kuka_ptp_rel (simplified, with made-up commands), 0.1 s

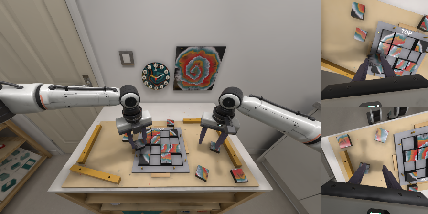R joints 68 48 -68 104 77 -98 74, 454 -231 915, 0 1 -100, 35 93 1, 62. L joints 97 28 -104 99 95 -78 -87, 450 102 923, 0 0 -100, 40 -92 0, 45. Torso joints 386. Base. Head 0 38. Camera 156 0 1368, 79 0 -61, 0 -100 0

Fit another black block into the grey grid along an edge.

R: PTP_REL {A1 -0.48, A2 1.56, A3 0.45, A4 -1.27, A5 0.04, A6 0.69, A7 -1.30}
L: PTP_REL {A1 -0.53, A2 -1.32, A3 0.29, A4 -0.70, A5 -0.34, A6 -0.07, A7 -6.14}
L: GRIP(36.9)
